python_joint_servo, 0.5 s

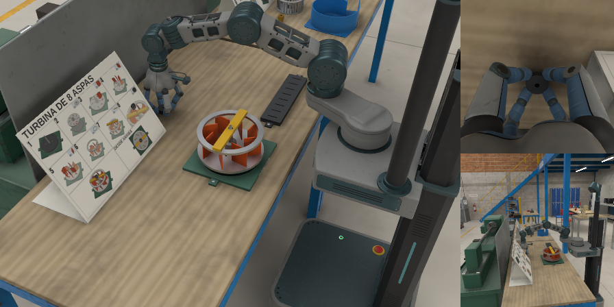R joints 24 -37 58 55 0 67 -34, 718 50 21, 0 0 -100, 68 73 0, 33, tips 0 -26 157, 26 0 157, 0 26 158, -26 0 158. Torso joints 594. Base. Camera -61 1186 1070, 31 -66 -68, -91 -42 -1
arm.servo_j([0.422, -0.650, 1.020, 0.956, -0.003, 1.165, -0.592])
arm.gripper.move(0.033)
arm.move_thumb(0.000, -0.026, 0.157)
arm.move_index(0.026, 0.000, 0.157)
arm.move_middle(0.000, 0.026, 0.158)
arm.move_ring(-0.026, 0.000, 0.158)
torso.move(0.594)
base.move(0.000, 0.000, 0.000)

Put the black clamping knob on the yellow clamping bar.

arm.servo_j([0.439, -0.672, 0.988, 0.925, -0.003, 1.228, -0.587])
arm.gripper.move(0.016)
arm.move_thumb(0.000, -0.004, 0.146)
arm.move_index(-0.006, 0.000, 0.138)
arm.move_middle(0.000, -0.009, 0.138)
arm.move_ring(0.008, 0.000, 0.138)
